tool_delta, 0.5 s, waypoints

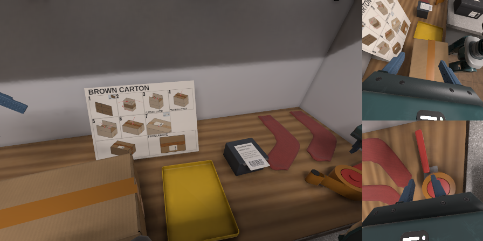R 614 440 367, 27 95 17, 33 8 -94, 42. L -341 199 252, 69 70 15, 21 1 -98, 88. Base. Head -12 38. Camera 551, 0 62 79, 100 0 0

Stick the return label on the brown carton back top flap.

R378446431557498523489 L500500500 B500500500
